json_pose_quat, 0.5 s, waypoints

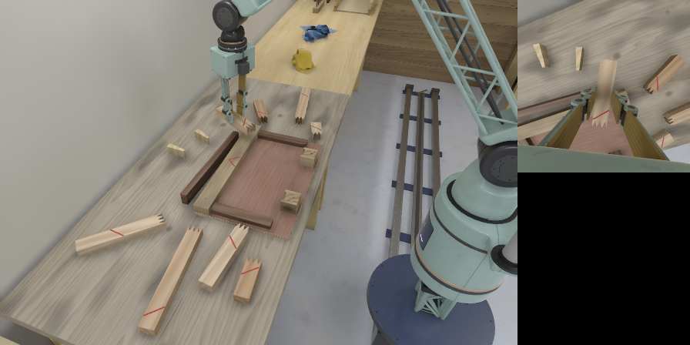R 853 -40 117, 1 -1 -100, -46 -89 0, 38. Base. Camera 412 946 786, 25 -71 -66, -94 -34 0
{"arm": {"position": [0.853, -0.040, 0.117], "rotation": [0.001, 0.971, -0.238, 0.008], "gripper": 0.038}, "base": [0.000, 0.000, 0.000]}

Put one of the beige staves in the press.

{"arm": {"position": [0.771, 0.006, 0.115], "rotation": [0.001, 0.811, -0.585, 0.002], "gripper": 0.000}}
